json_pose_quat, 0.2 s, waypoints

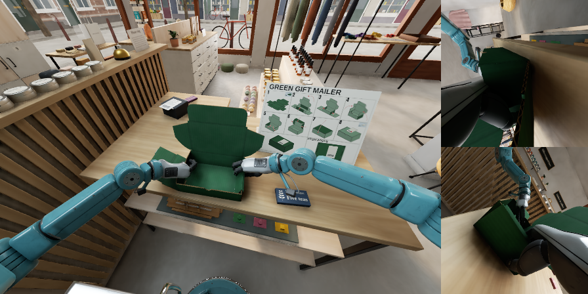R 505 -32 844, 26 25 -93, 4 96 27, 18, tips 15 40 123, 21 73 127, 4 74 126. L 518 190 856, 85 -7 -52, 8 100 0, 0, tips 17 -37 124, 25 -49 124, 4 -50 123. Base. Head 8 45. Camera 163 11 1327, 70 10 -71, 14 -99 0
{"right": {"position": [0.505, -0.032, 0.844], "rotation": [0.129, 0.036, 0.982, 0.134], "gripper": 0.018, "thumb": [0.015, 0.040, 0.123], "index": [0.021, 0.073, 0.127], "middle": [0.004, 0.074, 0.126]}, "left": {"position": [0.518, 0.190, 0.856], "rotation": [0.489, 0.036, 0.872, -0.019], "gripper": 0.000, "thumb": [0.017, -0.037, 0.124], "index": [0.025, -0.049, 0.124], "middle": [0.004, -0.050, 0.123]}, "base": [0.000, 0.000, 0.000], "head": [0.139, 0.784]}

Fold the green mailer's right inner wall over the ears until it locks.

{"right": {"position": [0.506, -0.031, 0.845], "rotation": [0.129, 0.028, 0.988, 0.075], "gripper": 0.003, "thumb": [0.017, 0.051, 0.119], "index": [0.021, 0.058, 0.123], "middle": [0.004, 0.069, 0.124]}, "left": {"position": [0.516, 0.189, 0.848], "rotation": [0.489, 0.037, 0.871, -0.019], "thumb": [0.017, -0.058, 0.115], "index": [0.020, -0.037, 0.118], "middle": [0.004, -0.046, 0.121]}}
